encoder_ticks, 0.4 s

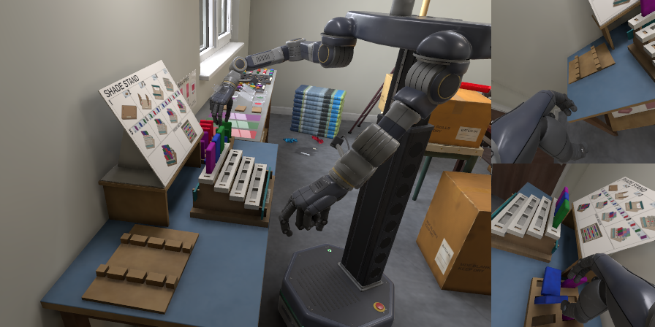R joints 89 82 -102 90 114 -47 -51, 454 -388 171, 7 5 -100, 79 60 8, 40, tips 15 19 124, 24 74 125, 7 74 126, -10 40 66, -21 39 59. L joints -6 36 44 99 4 -101 -48, 502 328 182, 0 0 -100, -98 21 0, 58, tips 15 -10 124, 24 -84 126, 7 -83 126, -10 -40 66, -21 -39 60. Torso joints 623. Base. Camera 860 795 644, -35 -81 -47, -92 38 5
3065,2986,889,3070,3346,1517,1470,40,15,19,124,24,74,125,7,74,126,-10,40,66,-21,39,59,1980,2452,2545,3179,2089,900,1503,58,15,-10,124,24,-84,126,7,-83,126,-10,-40,66,-21,-39,60,623,0,0,2048

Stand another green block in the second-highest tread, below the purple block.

3032,2913,954,2850,3423,1271,1129,40,15,19,124,24,74,125,7,74,126,-10,40,65,-21,39,59,1981,2453,2545,3179,2089,900,1503,58,15,-11,124,24,-84,126,7,-83,125,-10,-40,66,-21,-38,60,622,0,0,2048
